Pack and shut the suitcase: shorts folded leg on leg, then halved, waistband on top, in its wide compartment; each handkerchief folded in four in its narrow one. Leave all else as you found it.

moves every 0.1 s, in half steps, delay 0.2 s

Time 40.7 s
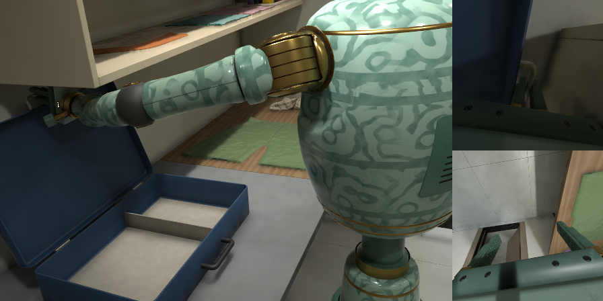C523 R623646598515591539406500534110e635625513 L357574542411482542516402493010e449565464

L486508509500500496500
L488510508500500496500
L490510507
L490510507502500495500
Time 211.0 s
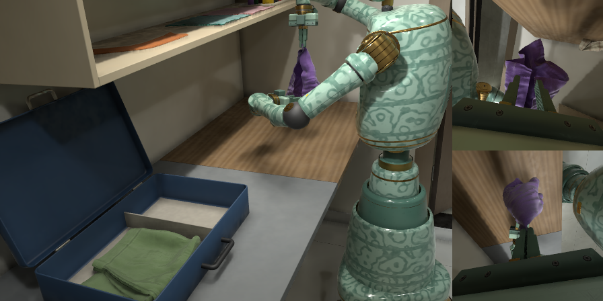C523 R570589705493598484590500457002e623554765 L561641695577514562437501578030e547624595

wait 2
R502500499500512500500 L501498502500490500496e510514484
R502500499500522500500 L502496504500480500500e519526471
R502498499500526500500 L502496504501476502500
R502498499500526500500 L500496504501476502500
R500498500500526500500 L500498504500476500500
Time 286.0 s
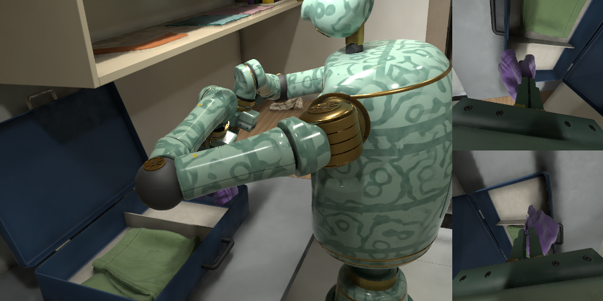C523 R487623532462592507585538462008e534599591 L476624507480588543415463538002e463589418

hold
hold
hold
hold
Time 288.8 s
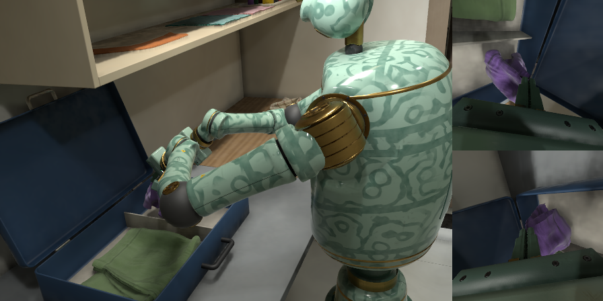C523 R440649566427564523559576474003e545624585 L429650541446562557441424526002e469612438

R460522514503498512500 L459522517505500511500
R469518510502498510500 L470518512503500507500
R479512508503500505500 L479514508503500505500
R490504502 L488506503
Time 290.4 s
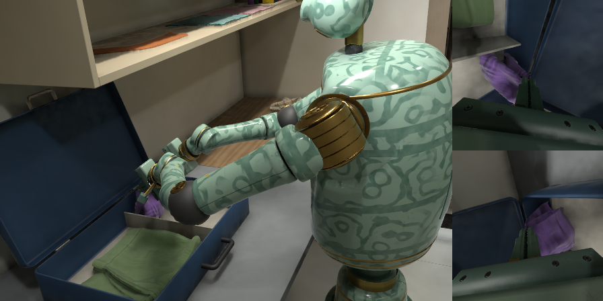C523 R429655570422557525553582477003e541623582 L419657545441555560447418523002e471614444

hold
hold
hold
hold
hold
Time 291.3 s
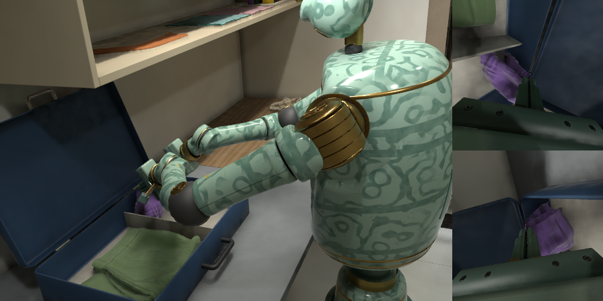C523 R431656570422557525553582477003e543625582 L420657545441554560447418523002e472616443

R541510483497500495500 L541508483497500495500
R542514482497500493500 L542512480497500493500
R542516482494500487500 L542516482494500487500
R542518482494500483500 L542520482492500484500
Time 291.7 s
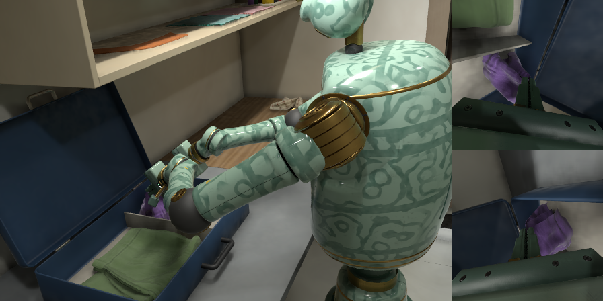C523 R440658566424560523555580475003e548628584 L428659541443557558445420524002e472617438

R542522482494500483500e510504506 L542524482492500484500
R542526482494500483500 L542526482492500484500
R539530484491500482500 L541530483493500481500
R537534485491500482500 L537534485493500481500
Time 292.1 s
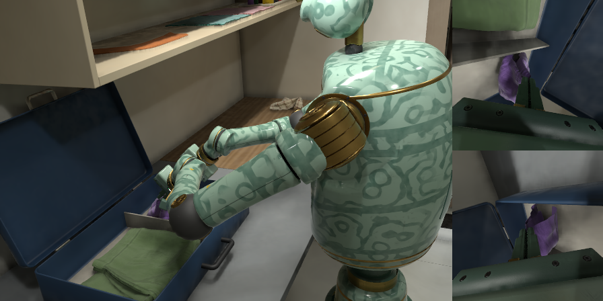C523 R449663562432570520565571472003e551629585 L437664537450567555436429528002e473618436

R533536485491500482500 L533538486491500480500
R531538485492500479500 L530538488491500480500
R526538490492500479500 L524538491492500479500
R521536492493500481500 L520536491493500481500
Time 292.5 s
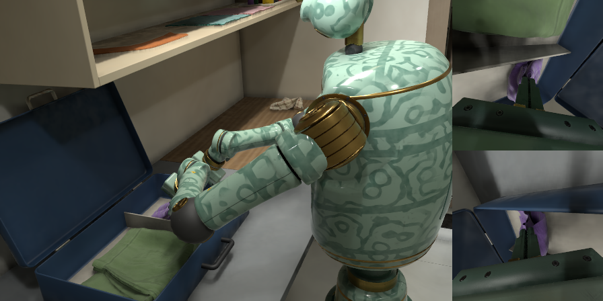C523 R456671559442580515574559468003e552631584 L445672534460577550426441532002e473619435

R515532495492502484500 L516530492493500486500
R511524495494502487500 L511524495494500487500
R505512497497500493500 L506514499
hold
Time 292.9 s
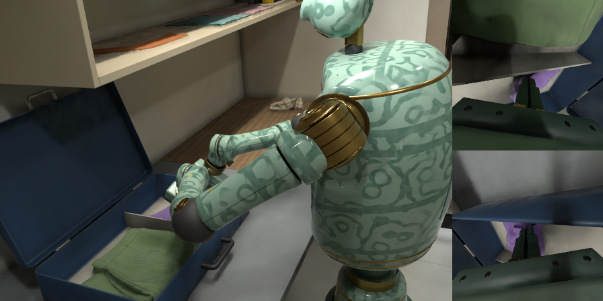C523 R459678558452587511580548464003e551631583 L448679533470583547420452534002e474620436

hold
hold
R509500496501500497500 L511500495498502496500
R518502491499500494500 L519502489497502495500
R523502489498500492500 L523502489497502493500
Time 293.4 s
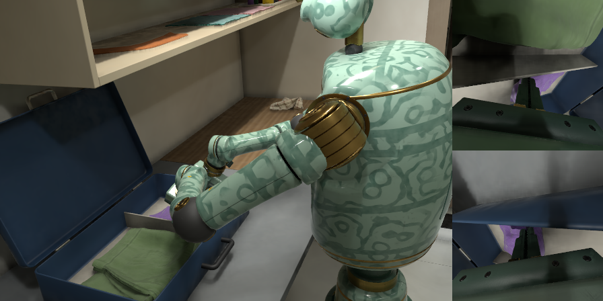C523 R459679558453588511581547464003e551631583 L448680533471584546419453535002e474620436

R523500489497500493500 L524502491496500491500
R523502489496498491500 L523500492496500491500
R521502492496500491500 L520500491497500493500
R514500496 L513500494497500495500
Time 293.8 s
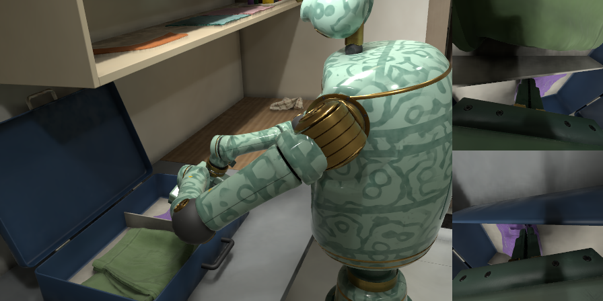C523 R465679555459591508584541464003e552632583 L454680530477587544417459537002e474620435

R505500497499500498500
hold
hold
hold
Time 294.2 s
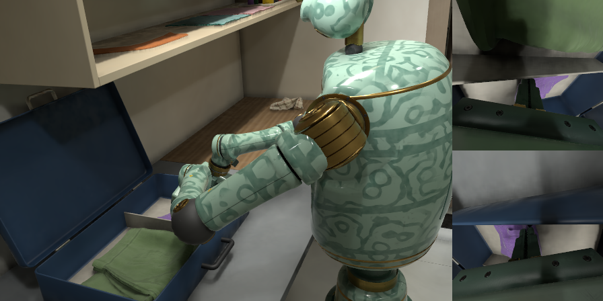C523 R466679554461592507585539463003e553632583 L455680529479588543416462537002e473620435

R509496496494500487500 L509498496497500488500
R519492493491500476500 L518494491491498476500
R522488490488500470500 L523490489488498470500
R525488488488500470500 L526488490488500470500
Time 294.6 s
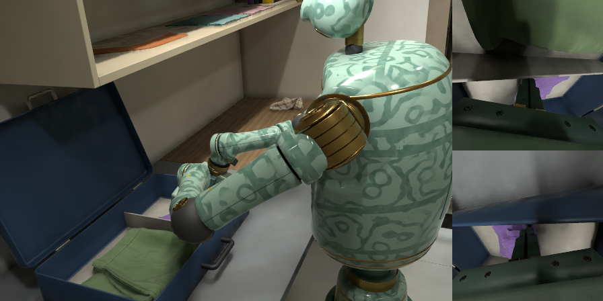C523 R468679554469595504588530462003e551631583 L457680528486591540412470538002e473618436

R530488488488500470500 L530488488489502472500
R532488487490500474500 L532490487488502475500
R535492486491500482500 L537492485491500480500
R541496483494500487500 L541496483494500487500
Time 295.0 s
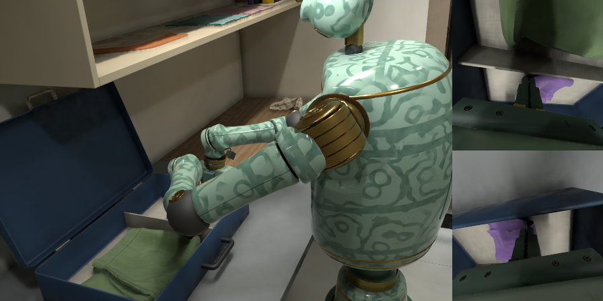C523 R474677551490599496592508460003e546628583 L463678526505595532409492540002e471615438

R542498482 L541498483
R537500485 L539500484499500498500
R523502489 L523502489
hold
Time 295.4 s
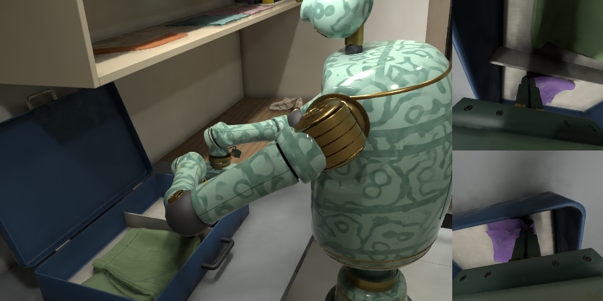C523 R482676548495600493592502460003e549628585 L471677522510595529408498540002e471616435

hold
hold
R506502499 L506500499
R510504498500500500513 L510504498500500500514
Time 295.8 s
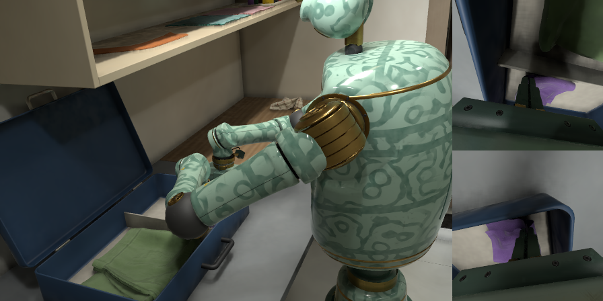C523 R483677547495600493592502460003e550629585 L472678522511595529408498540002e471616434

R508504498 L510504498
R504500498
hold
hold
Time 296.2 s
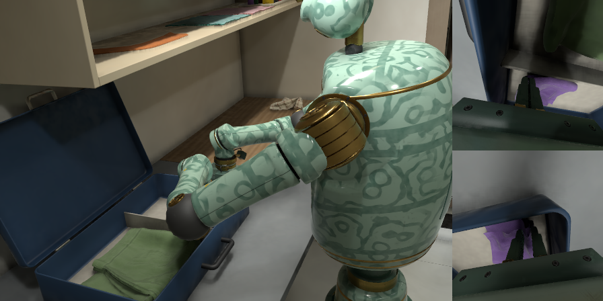C523 R485677547495600493592502460016e551629585 L474678522511595529408498540002e471616434

hold
hold
R502496499500500500503 L502496499
R502492499 L502490499
R502478499501500502500 L504478498501500502503
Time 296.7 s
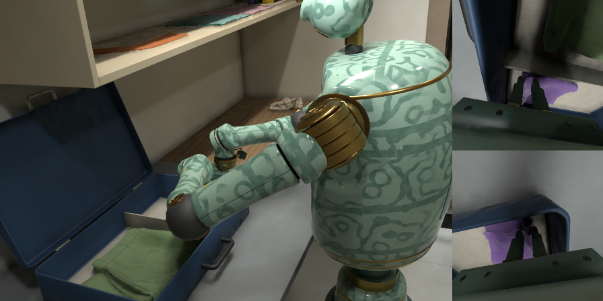C523 R485677547495600493592502460019e551629586 L474678522511595529408498540016e471616434

R503462501502500504511 L501462497502500504514
R502442508503500507500 L495442489503500507500
R501426515505500511515 L487426482505500511515
R496414520504500514500 L479414479505500511500
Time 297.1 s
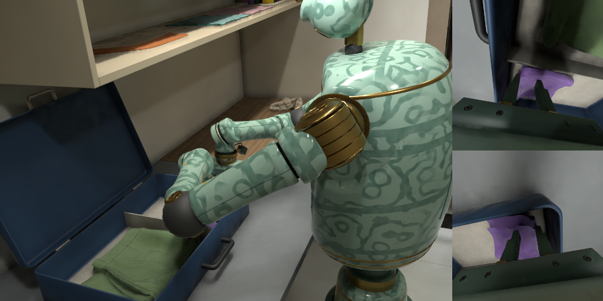C523 R485669547492600494592505460030e550626589 L473670521508595531408494540030e469613432

R493410523504500514515e494458529 L475410481503500512515
R491416524504500509500e491458524 L475416481503500512500
R494430520503500507500 L480432481504500509500
R499460512 L487460486
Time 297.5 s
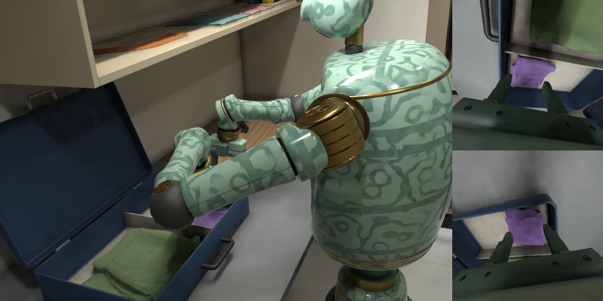C523 R484651552483598498591515461060e549617595 L468652516499594534409485539060e465602425

R502486504 L496486495
hold
hold
hold
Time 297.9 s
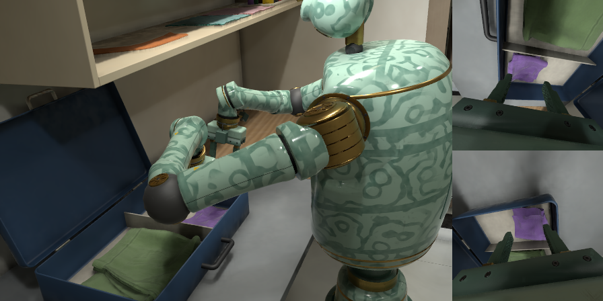C523 R484646554481598499590517461060e549614597 L467647515498594535409483539060e465600423

B500498500
B500493500
B500488500
B500483501
B500478501
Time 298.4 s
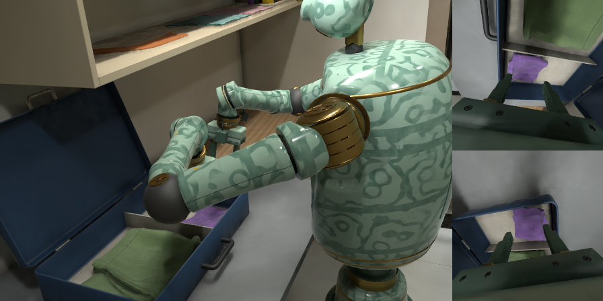C523 R484646555481598499590517461060e550614599 L467647516498594535409483539060e466600426

B500474501
B500470500
B500465501
B500461501
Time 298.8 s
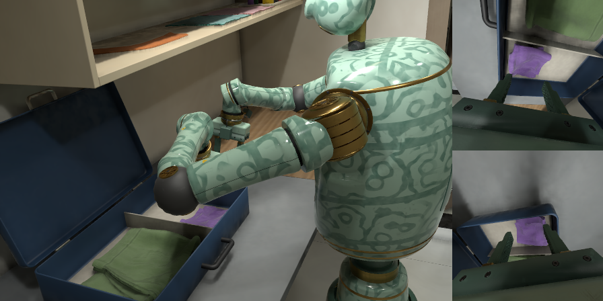C523 R489646566481598499591517461060e554614609 L472647527498594535409483539060e470600435

B500457501
B500453501
B500450502
B500447502
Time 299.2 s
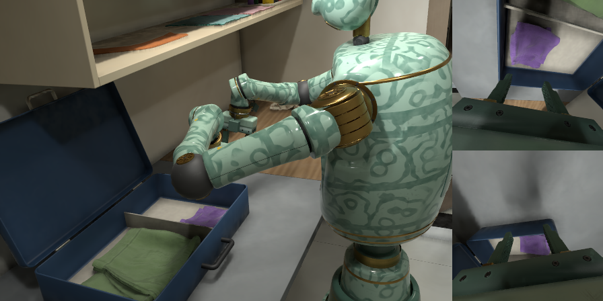C523 R495646580481598499591517461060e561614626 L478647541497594535409483539060e478600452

B499444501
B499442501
B500440502
B500438502
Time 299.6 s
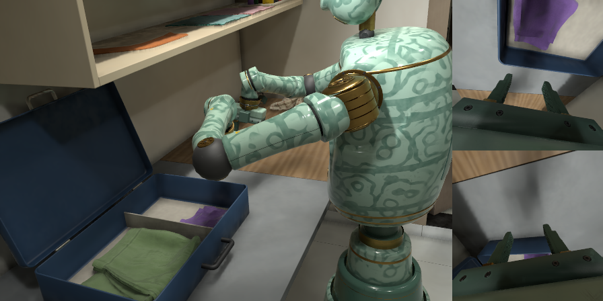C523 R504646600481598498591517462060e571614647 L488647561497594535409483538060e488600473

B500437502
B500436501
B500435501
B500435502
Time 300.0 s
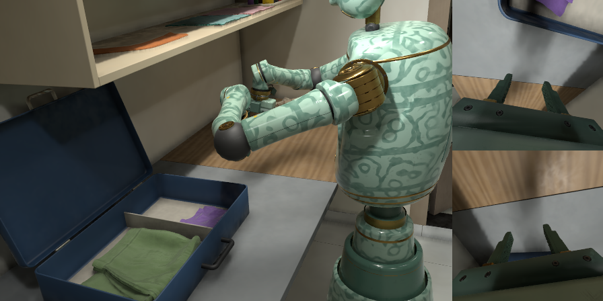C523 R515646624481598498591517462060e581614672 L499647585497594535409483538060e499600497

B500436502
B500436502
B500437502
B500438502
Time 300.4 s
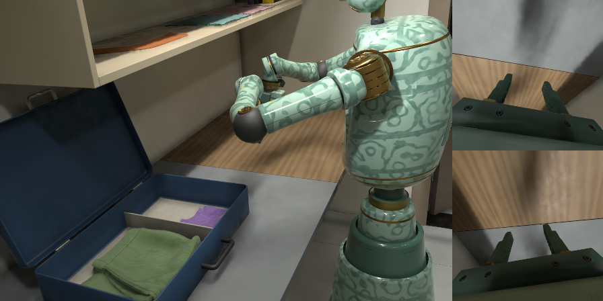C523 R526646650481598498591517463060e592614697 L510647610497594535409483537060e511600522

B500440501
B500442501
B500444501
B499447502
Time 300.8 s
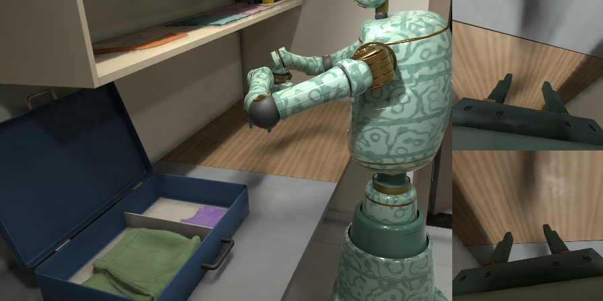C523 R536646673481598498591517463060e601614721 L520647634497594535409483537060e521600545

B499450501
B500453501
B500457501
B500461501
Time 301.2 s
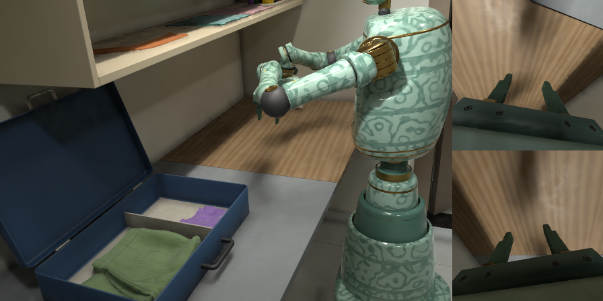C523 R546646696481598498592517463060e610614741 L530647656496594535408483536060e530600565

B500465501
L501498497 B500469501
B500474501
B500478501
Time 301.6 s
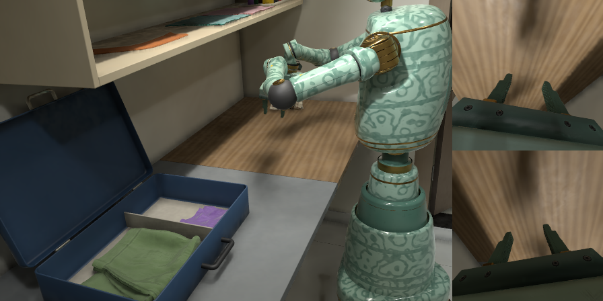C523 R551646708481598498592517464060e615614755 L535647669496594535408483536060e537600579

B500483500
B500488500
B500493500
hold
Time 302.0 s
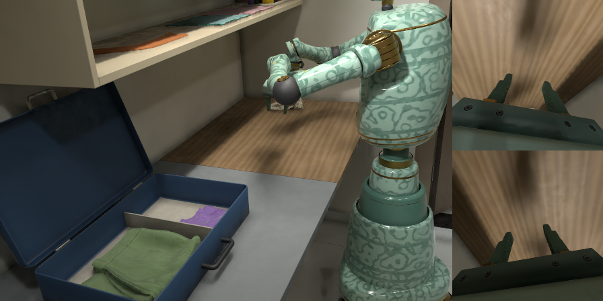C523 R554646717481598498592517464060e618614762 L539647678496594535408483536060e540600586

hold
R502500514499514503476
R504500531495526504500
R506500541496532506500
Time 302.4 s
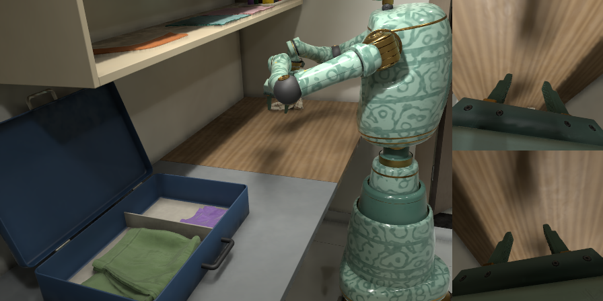C523 R554646717481598498591517463060e619614763 L539647678496594535408483536060e540600586

R505500539496532506500
R505500538496532506500
R505500538495532504500
R505500539495532504500
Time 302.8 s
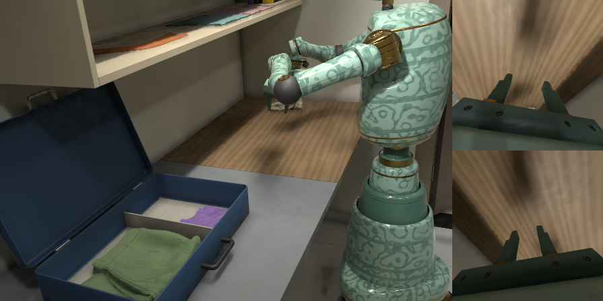C523 R555646726476597500579519442036e625613768 L539647678496594535408483536060e540600586

R505500539495532504500
R505500539496532506500e527504511
R505500539496532506500
R505502539496532506500
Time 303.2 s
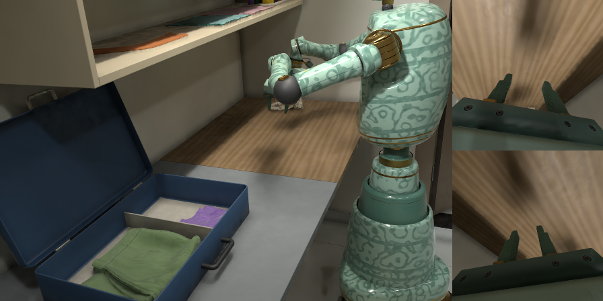C523 R556646734473596502562519424036e631613771 L539647678496594535408483536060e540600586

R505500539496532506500
R505500538496532506500
R505500539495532504500
R505500539495532504500
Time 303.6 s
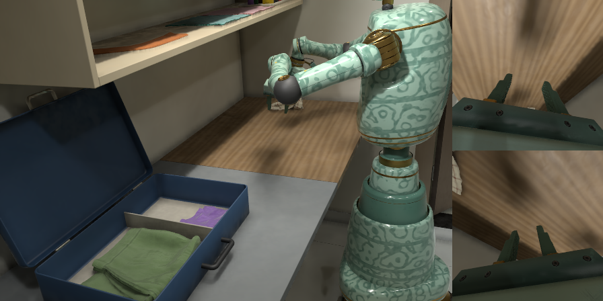C523 R558647744469595507538519410036e637613773 L539647678496594535408483536060e540600586

R505500539496532506500
R507500539496532506500
R507500539496532506500
R505500539496532506500
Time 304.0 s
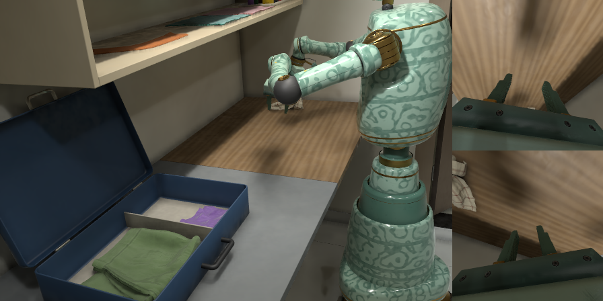C523 R559647751468594511518517403036e641611776 L539647678496594535408483536060e540600586

R505500539495532504500
R507500539495532504500
R505500539496532506500
R505500539496532506500
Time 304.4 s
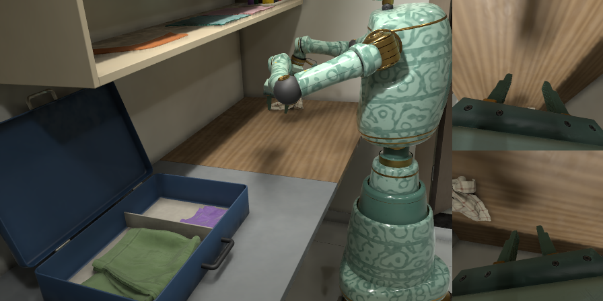C523 R560647761467593516490513401036e645610777 L539647678496594535408483536060e540600586

R507500539496532506500
R508500540496532506500
R508500540495532504500e512502501
R507500539495532504500
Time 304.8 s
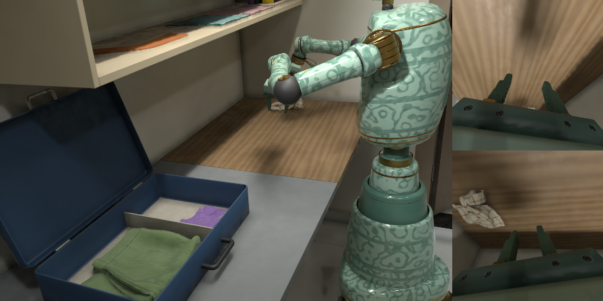C523 R562647770467592521467509406036e648609778 L539647678496594535408483536060e540600586

R506500537496532506500
R505500539496532506500
R508500540496532506500
R507500539496532506500
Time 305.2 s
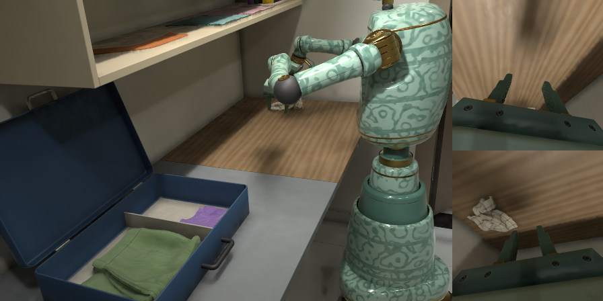C523 R563647777469592525447505415036e650609778 L539647678496594535408483536060e540600586

R506500537495530504500
R504500522497518504500
hold
R502498499
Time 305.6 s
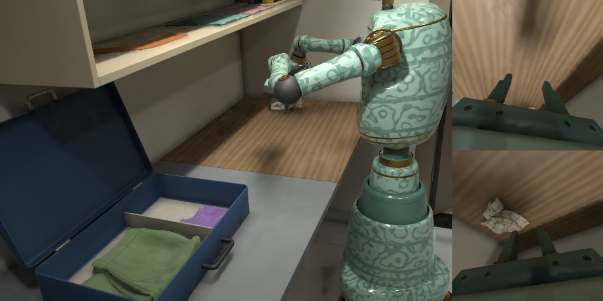C523 R564648785471592528430500429036e651608779 L539647678496594535408483536060e540600586

R502498499502500499500
hold
hold
R494500505505486496495
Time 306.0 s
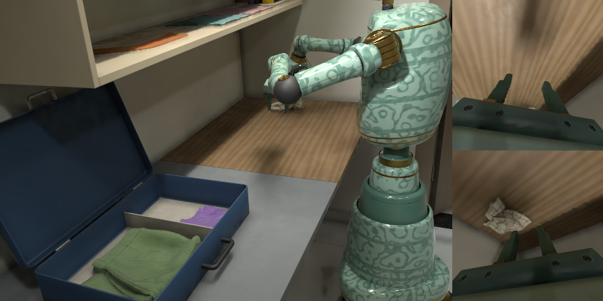C523 R564648785471591529429500430036e651608779 L539647678496594535408483536060e540600586

R486502513509472491500
R485504516511466490500
R486504513513464490500
R488504512513464490500
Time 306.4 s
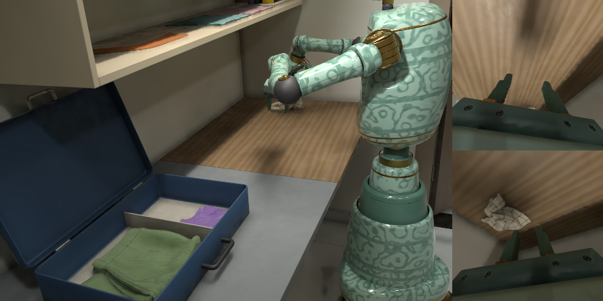C523 R562648787471591529439506421031e650609779 L539647678496594535408483536060e540600586

R490506511513466490500
R492506511513466490500
R492508511513466490500
R489508510514464491500
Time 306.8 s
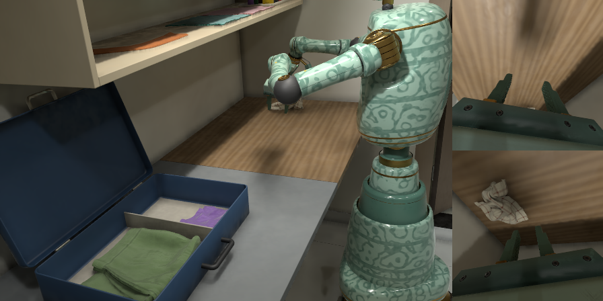C523 R560650790471591530463518409031e648609778 L539647678496594535408483536060e540600586

R489508510514464491500
R492508511513466490500
R494508510515466489500
R493510508515466489500
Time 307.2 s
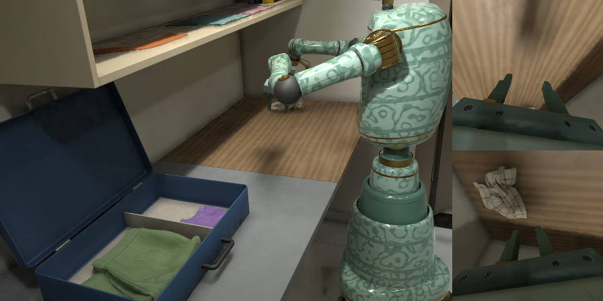C523 R558652792470590531489529405031e646609778 L539647678496594535408483536060e540600586

R491512509513466490500
R492512511513466490500
R493512508515466489500
R493512508515466489500
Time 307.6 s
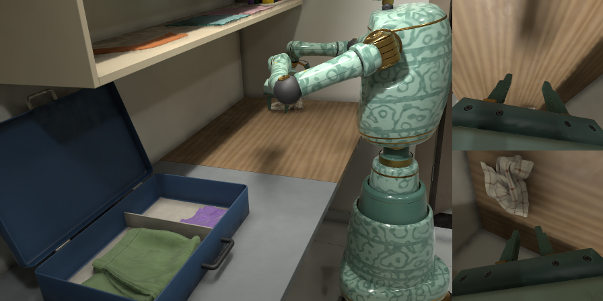C523 R556654795470590533516538409031e645610777 L539647678496594535408483536060e540600586

R493510508515466489500
R492510511515466489500
R491512509514466487500
R493514508512466488500
